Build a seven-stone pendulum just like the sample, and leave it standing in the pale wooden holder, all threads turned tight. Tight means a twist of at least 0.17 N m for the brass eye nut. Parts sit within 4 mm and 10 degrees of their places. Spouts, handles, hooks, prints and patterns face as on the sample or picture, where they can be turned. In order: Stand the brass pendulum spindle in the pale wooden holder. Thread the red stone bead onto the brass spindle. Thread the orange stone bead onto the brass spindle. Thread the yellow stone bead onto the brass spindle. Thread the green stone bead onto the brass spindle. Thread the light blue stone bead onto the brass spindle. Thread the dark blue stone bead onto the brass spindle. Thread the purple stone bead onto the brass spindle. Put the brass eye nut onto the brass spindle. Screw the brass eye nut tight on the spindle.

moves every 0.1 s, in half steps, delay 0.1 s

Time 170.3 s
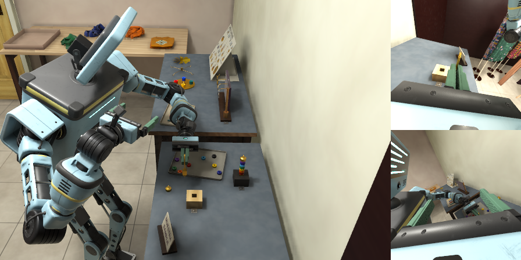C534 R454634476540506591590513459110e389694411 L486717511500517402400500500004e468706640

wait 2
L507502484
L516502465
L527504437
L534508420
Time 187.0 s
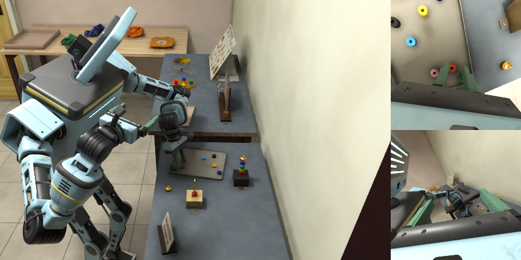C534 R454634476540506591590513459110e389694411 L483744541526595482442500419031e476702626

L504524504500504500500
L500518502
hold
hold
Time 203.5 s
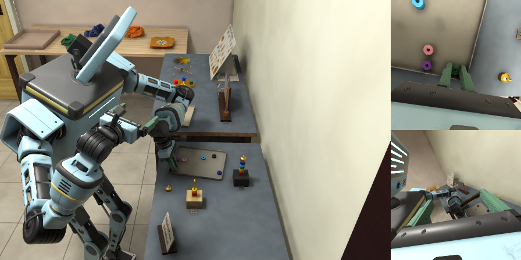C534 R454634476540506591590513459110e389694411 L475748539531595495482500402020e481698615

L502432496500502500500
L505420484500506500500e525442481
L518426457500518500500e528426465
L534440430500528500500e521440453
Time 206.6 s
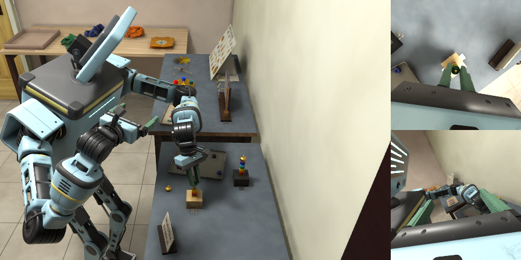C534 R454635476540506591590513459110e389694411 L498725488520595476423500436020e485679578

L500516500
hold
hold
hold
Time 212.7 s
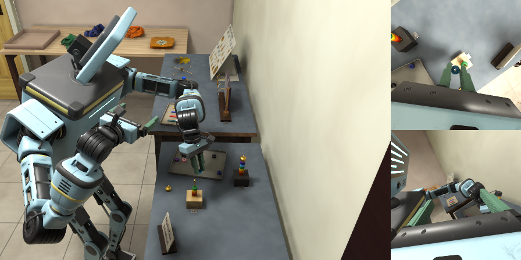C534 R454634476540506591590513459110e389694411 L502714493521595475424500435020e487674585

L495506454
L499508478
L500504494498500500500
hold
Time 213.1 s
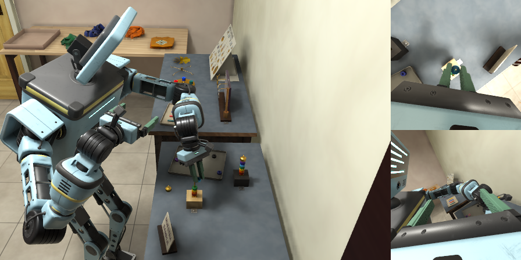C534 R454634476540506591590513459110e389694411 L501714484521594475423500436020e485673574

L500500500
hold
hold
hold
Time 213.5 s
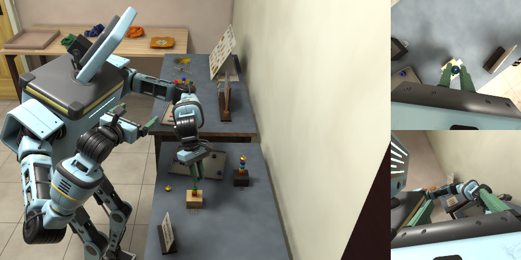C534 R454634476540506591590513459110e389694411 L501715484521594474423500436020e485673574

L491500512
L483502521
L485506521
L489510513
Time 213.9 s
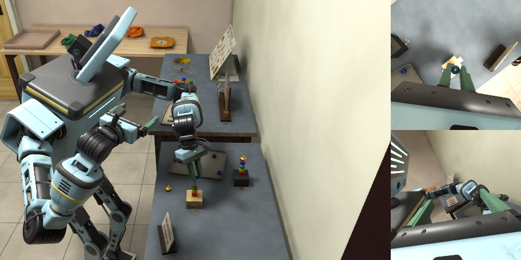C534 R454634476540506591590513459110e389694411 L499715487521594474423500436020e485674577

L494516506
L498520500
L500532500
L500544500
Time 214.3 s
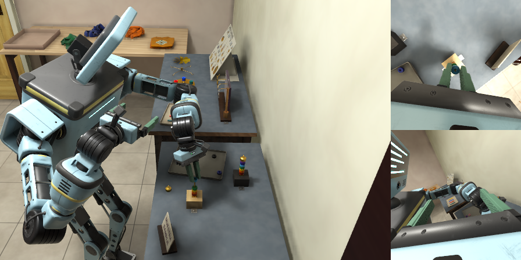C534 R454634476540506591590513459110e389694411 L498719488521594474423500436020e486676579

L500540500
L500526500500500500510
L500514500
hold
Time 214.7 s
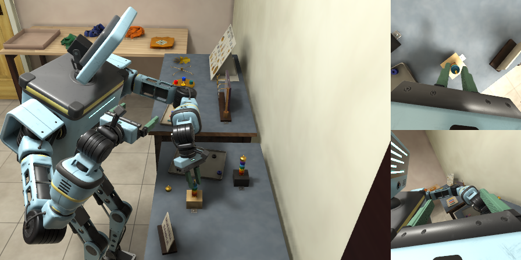C534 R454634476540506591590513459110e389694411 L498726488521594475423500436031e485680579

hold
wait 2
L500480500
L500458500
L500438500
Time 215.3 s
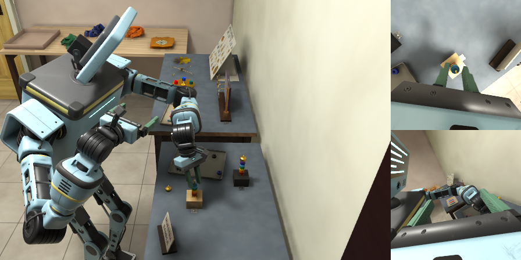C534 R454635476540506591590513459110e389694411 L498723488521594474423500436030e485680579

L502434506500498500500
L517450527502488502500e507468516
L531472550502476502500e510478535
L542490568502468502500
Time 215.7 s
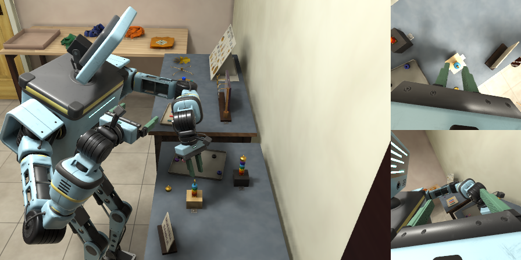C534 R454634476540506591590513459110e389694411 L500712492522595476427500432030e486673580

L546498577502464504500
L548500581502462504500
L548500581502462504500
L548502581504462504500
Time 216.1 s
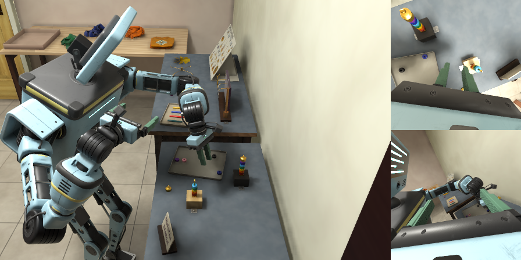C534 R454634476540506591590513459110e389694411 L510711509525595484448499415030e488672592

L548504581504462504500
L548516579502464504500
L544534575502466504500
L531564554502476502500
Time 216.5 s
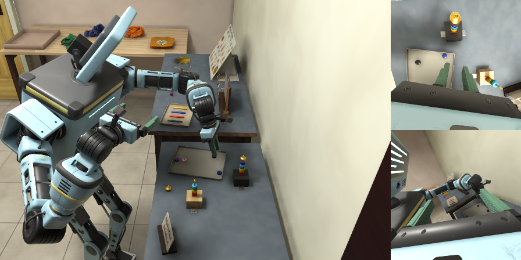C534 R454634476540506591590513459110e389694411 L520713526526596492474499404030e489672603

L518588531502488500500
L509602515
L508600508
L506580506
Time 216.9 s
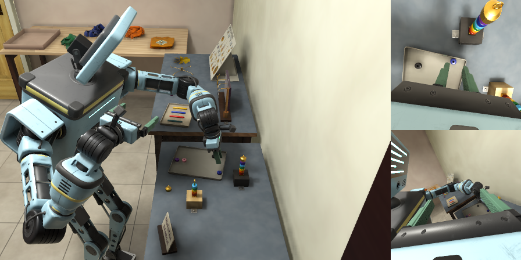C534 R454635476540506591590513459110e389694411 L524732532525597495482500402030e488681608

L502554506
L500528502
hold
hold
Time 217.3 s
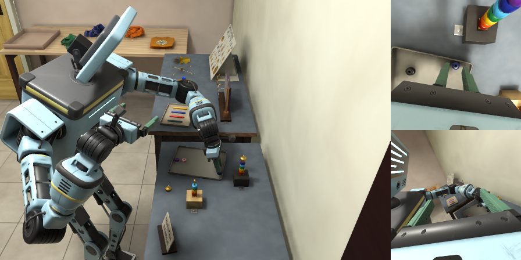C534 R454634476540506591590513459110e389694411 L524743533526597495482500402030e486687609

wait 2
L500510500
L502522498
L502526500
L500522500
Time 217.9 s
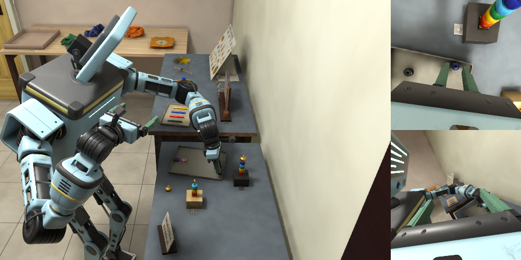C534 R454634476540506591590513459110e389694411 L525745533525597495482500402030e486688609

L500514500
hold
hold
L500500500500500500470
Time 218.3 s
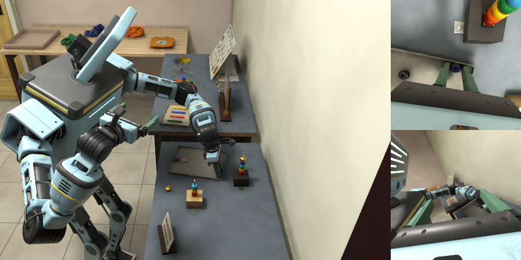C534 R454634476540506591590513459110e389694411 L525748533526597495482500402030e485689608

hold
hold
hold
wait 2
L500480500e506484502
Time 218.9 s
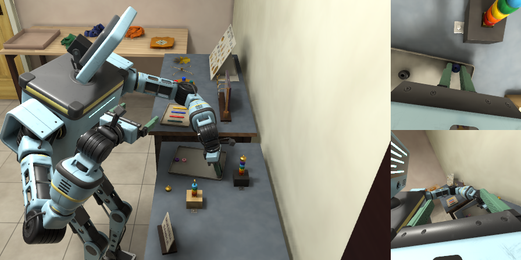C534 R454634476540506591590513459110e389694411 L525748533526597495482500402020e485689608

L498458496500502500500
L487434475500510500500
L475424453500522500500
L466430432500532500500
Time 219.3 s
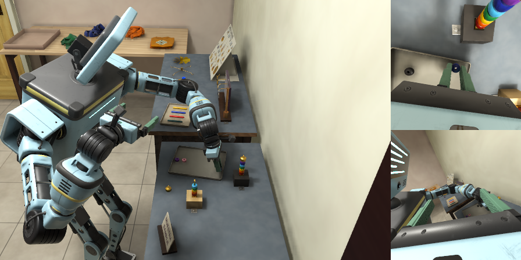C534 R454634476540506591590513459110e389694411 L524742532525597495480500402020e487685608

L460444420500536500500
L459450416500538500500
L457450416500540500500
L457448416500540500500
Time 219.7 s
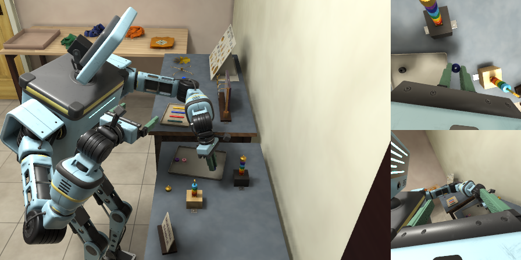C534 R454635476540506591590513459110e389694411 L516727515523597488454500411020e488679597

L457450416500538500500
L457456414500536500500
L457466416498534500500
L464484432498524500500
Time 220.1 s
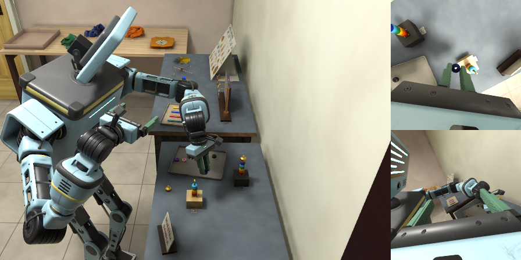C534 R454634476540506591590513459110e389694411 L506716496519597483431500428020e487673582

L475502453
L487508475500504500500
hold
hold
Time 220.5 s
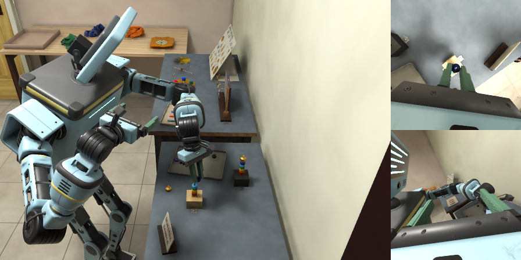C534 R454635476540506591590513459110e389694411 L500715485517597480423500436020e484672572

hold
hold
L491500512
L483502523
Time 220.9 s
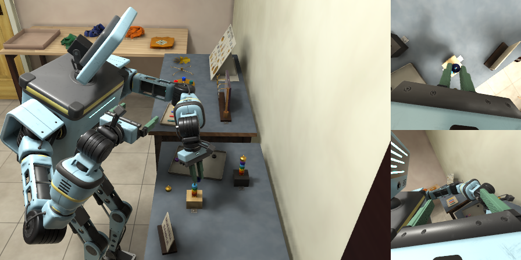C534 R454634476540506591590513459110e389694411 L500715485517597480423500437020e484672572

L485508523
L491516514
L496524504
L498532500
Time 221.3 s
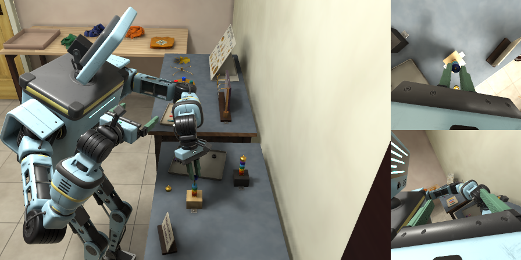C534 R454634476540506591590513459110e389694411 L498716489517597480423500437020e485674577

L500532500
L502528500500500500511
L500518500
hold
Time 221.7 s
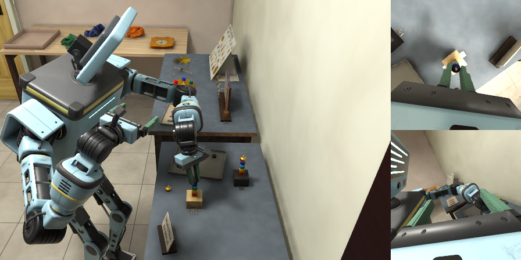C534 R454634476540506591590513459110e389694411 L497723489516597480423500437025e485677577

hold
hold
hold
L502480500
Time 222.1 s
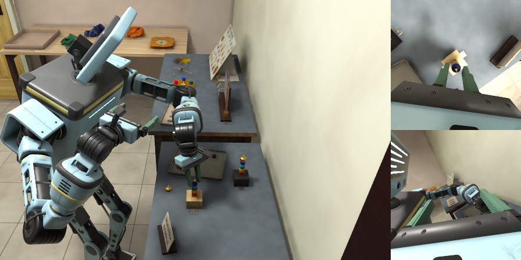C534 R454634476540506591590513459110e389694411 L497724489516597480423500437031e485678577

L500462502
L498456508500498500500
L493466522500494500500
L485488551500486498500
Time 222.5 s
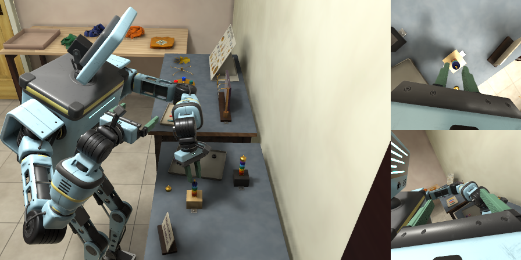C534 R454634476540506591590513459110e389694411 L497718490517597480423500436031e485675577

L478510579500480498500
L473524595498478498500
L470528601498476498500
L470530603500476500500
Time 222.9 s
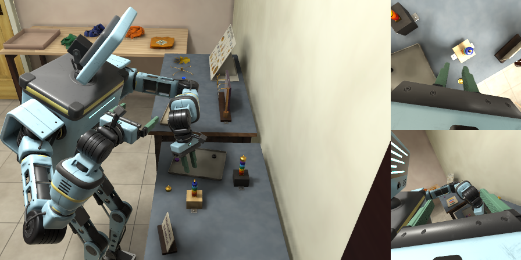C534 R454635476540506591590513459110e389694411 L493718505521596481432501427031e488676591

L470530603500476500500e497514590
L470532603500476498500e491512590
L470532603500476498500e487516587
L470534601500476500500e481518587
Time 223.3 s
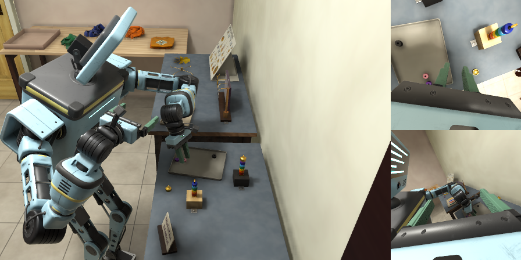C534 R454634476540506591590513459110e389694411 L486724527525596484446500416031e487680611

L471540599500478500500
L473550589500480498500
L476562575500484498500
L485556547500492500500
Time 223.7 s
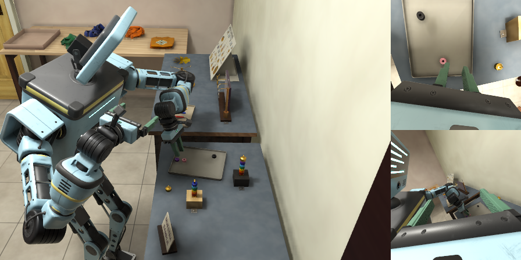C534 R454634476540506591590513459110e389694411 L480733548528595488461500408031e482685629

L493544524
L498526508
L500510502
hold
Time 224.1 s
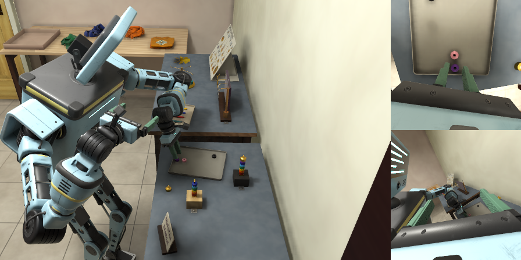C534 R454634476540506591590513459110e389694411 L477742555529595489464500407031e478689636

hold
hold
L502510498
L502520498
L500524500500498500500
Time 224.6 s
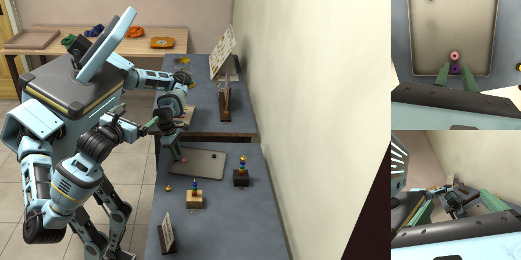C534 R454634476540506591590513459110e389694411 L478744555529595489464500407031e478689636

L498522500
hold
L500504500
hold
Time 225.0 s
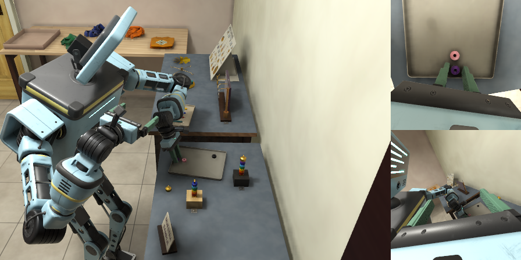C534 R454634476540506591590513459110e389694411 L477748555529595489465500406031e477691636

L500500500500500500469
L500500500
hold
hold
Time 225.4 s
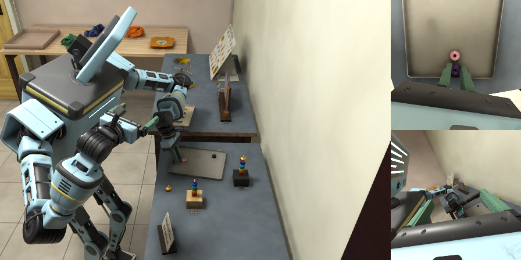C534 R454634476540506591590513459110e389694411 L477748555529595489465500406020e477691636

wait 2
L500482500e506486500
L502462496500502500500e510476497
L507444478500506500500e517472481
L514436457500510500500
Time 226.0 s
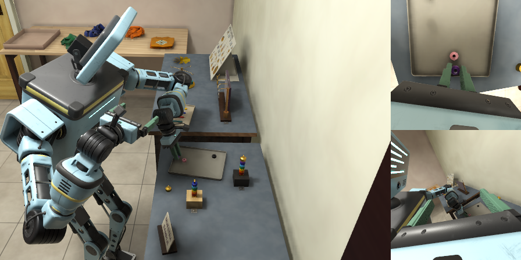C534 R454634476540506591590513459110e389694411 L478742554529595489464500407020e478689636

L522442433500514500500
L529454415500520500500
L531460408500522500500
L531462406500522500500
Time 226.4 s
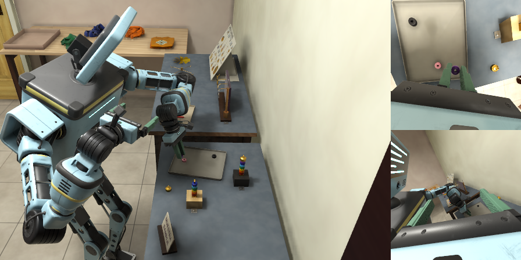C534 R454635476540506591590513459110e389694411 L483731539527595486453500412020e484684624

L531462406498522500500
L529464405498522500500e514474423
L529462407500520500500
L531462408500520498500
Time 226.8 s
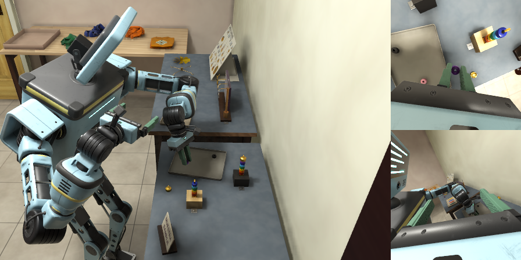C534 R454635476540506591590513459110e389694411 L490723518524595481439500421020e488680606

L531462406498522498500
L531464406498522500500
L531472408498520500500
L531482414498516500500
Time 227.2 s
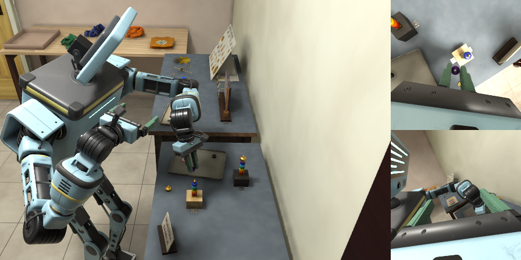C534 R454634476540506591590513459110e389694411 L497715498521595478427500431020e488674588

L524496433500510500500
L514506455500504498500
L507508478
L504504494
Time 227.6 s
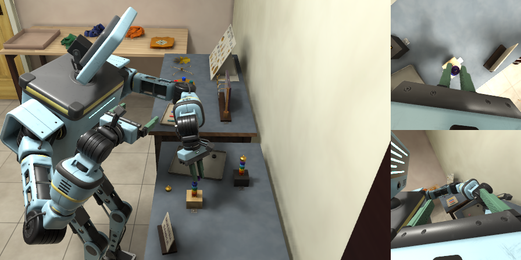C534 R454635476540506591590513459110e389694411 L501714485520595477423500436020e485672574

hold
hold
hold
L489502511
L481504521
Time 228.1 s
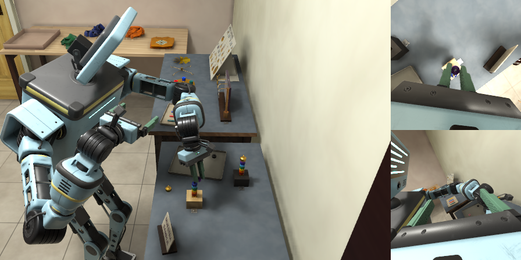C534 R454634476540506591590513459110e389694411 L502714484520595476423500436020e484672574

L485508519
L491512512
L496518504
L498520502
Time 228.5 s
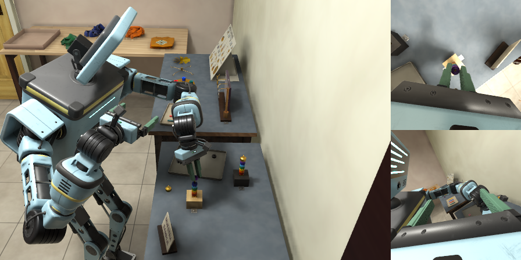C534 R454634476540506591590513459110e389694411 L498716488520595476423500436020e485674577

L500520502
L502518500500500500510
L502512500
hold
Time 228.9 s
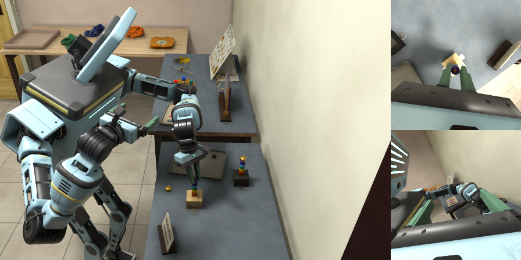C534 R454634476540506591590513459110e389694411 L498720488520595476423500436029e485676578

hold
hold
hold
L500484500
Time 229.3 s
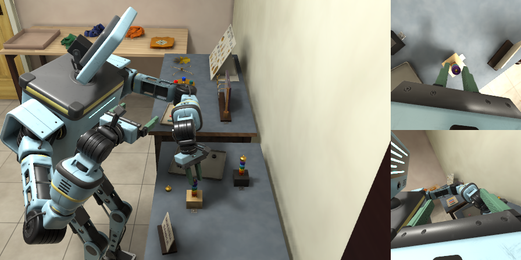C534 R454634476540506591590513459110e389694411 L498721488520595476423500436030e485676578

L498468500500500500507
L490470505502496502500
L479488515504490506500
L467514524507480510500
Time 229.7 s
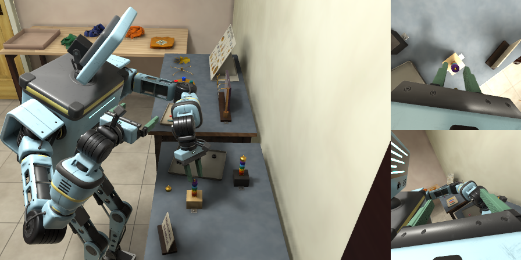C534 R454634476540506591590513459110e389694411 L497716489520595477424500435037e486674578

L454532534509474515500
L446542537511470517500
L444544539513468517500
L444548539513470517500
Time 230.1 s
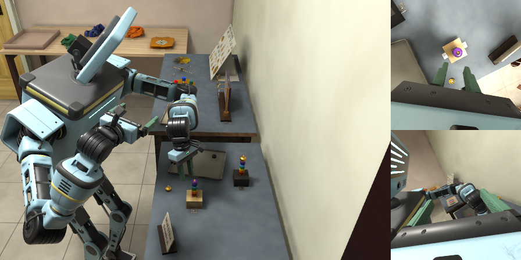C534 R454635476540506591590513459110e389694411 L488721495514598486437498423037e486677579

L444548539511470515500
L442556539511470515500
L444564537509474515500
L461556526508484508500
